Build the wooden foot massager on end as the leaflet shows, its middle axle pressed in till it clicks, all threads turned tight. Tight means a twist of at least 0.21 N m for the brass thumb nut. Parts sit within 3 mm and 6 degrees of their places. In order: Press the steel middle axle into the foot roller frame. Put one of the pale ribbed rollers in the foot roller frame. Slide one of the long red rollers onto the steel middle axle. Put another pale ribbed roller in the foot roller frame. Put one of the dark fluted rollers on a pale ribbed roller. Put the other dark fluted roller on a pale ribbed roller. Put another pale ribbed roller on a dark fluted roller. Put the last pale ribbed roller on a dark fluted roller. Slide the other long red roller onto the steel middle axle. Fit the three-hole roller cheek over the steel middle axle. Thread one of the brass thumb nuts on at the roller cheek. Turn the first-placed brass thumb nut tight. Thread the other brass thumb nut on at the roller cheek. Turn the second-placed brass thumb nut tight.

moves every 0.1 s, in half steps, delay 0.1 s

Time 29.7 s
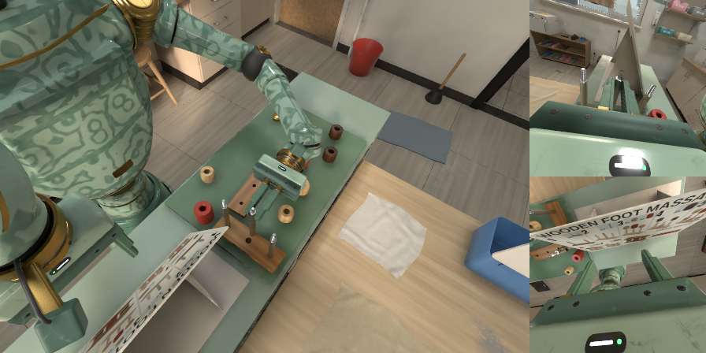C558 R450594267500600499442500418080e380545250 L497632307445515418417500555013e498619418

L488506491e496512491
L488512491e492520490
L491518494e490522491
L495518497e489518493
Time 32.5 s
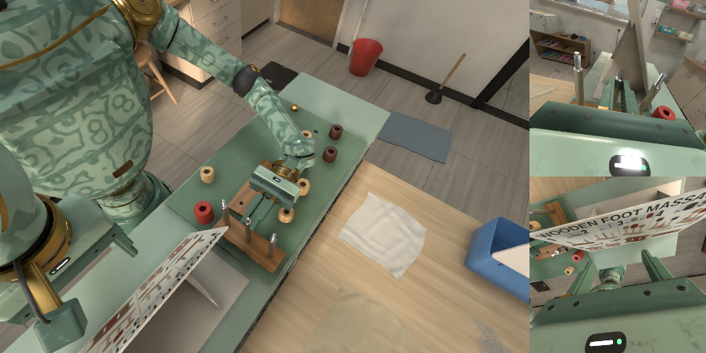C558 R450594267500600499442500418080e380546250 L495640305445515418417500556013e491630414

hold
L500494502
hold
hold
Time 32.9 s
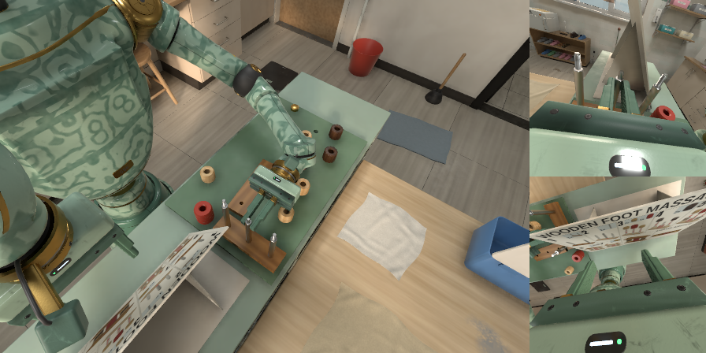C558 R450594267500600499442500418080e380546250 L495640305445516418417500556013e491630414

L498498500
L498502500500500500523
hold
hold
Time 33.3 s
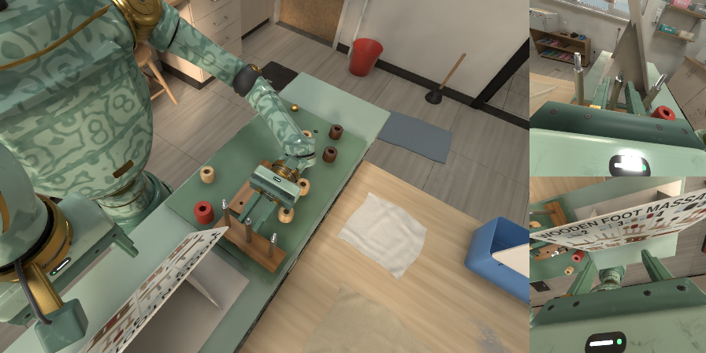C558 R450594267500600499442500418080e380545250 L495640305445516418417500555027e491630414

hold
L501500502
L505496512
L515492524e497502512
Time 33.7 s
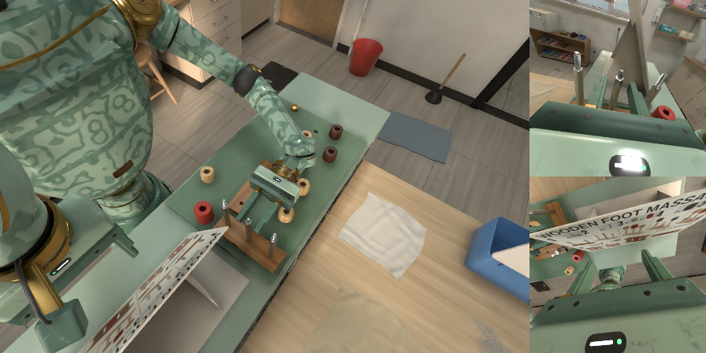C558 R450594267500600499442500418080e380546250 L495640305445516418417500556036e491630414

L529488544e499500522
L542488557505500495500e507488532
L548502555522502485500
L553520546539502474517
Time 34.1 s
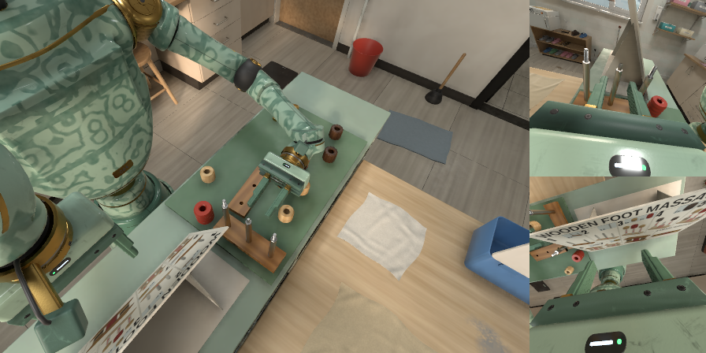C558 R450594267500600500442500418080e380545250 L502638315446520418417500555036e491629419

L559536539554500464500
L565542538562500457500
L563542538562500457500
L557538536556500462500
